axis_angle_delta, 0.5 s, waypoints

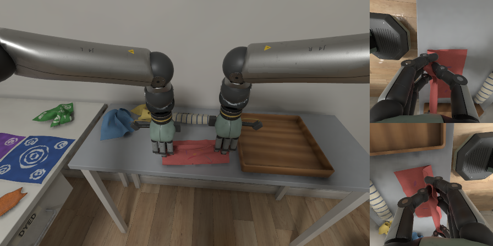R 558 -85 87, 2 0 -100, -100 0 -2, 0, tips 0 -4 144, 23 -4 143, 0 10 151, -23 -1 144. L 538 109 74, 2 1 -100, 100 0 2, 0, tips 0 9 145, 23 4 144, 0 -8 149, -23 6 144. Base. Camera 139 8 551, 75 7 -66, 9 -100 0

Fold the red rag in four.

right position: -6.2 0.2 -0.5; rotation: 0.09 -1.00 0.00 13.5; thumb: 0.0 1.1 -0.5; index: 0.0 0.0 0.1; middle: 0.0 -1.8 -0.7; ring: 0.0 -0.2 0.0
left position: -5.7 0.1 -0.5; rotation: -0.09 -1.00 0.00 13.2; gripper: 0.0; thumb: 0.0 -1.2 -0.6; index: 0.0 0.0 0.0; middle: 0.0 1.5 -0.6; ring: 0.0 0.1 -0.1
base: 0.0 0.0 0.0
